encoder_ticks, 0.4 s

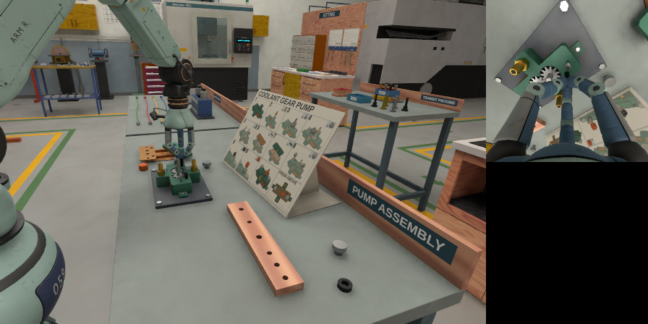R joints -40 27 103 -7 44 24, 363 315 86, 0 0 -100, 94 35 0, 0, tips 0 -7 147, 7 4 147, -6 4 147. Torso joints 274. Base. Camera 263 -536 409, 32 87 -38, 94 -33 2
1594,2354,3224,1966,2549,2322,0,0,-7,147,7,4,147,-6,4,147,274,0,0,2048

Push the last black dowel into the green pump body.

1595,2367,3227,1964,2533,2324,0,0,0,144,-2,-2,142,2,-1,143,273,0,0,2048
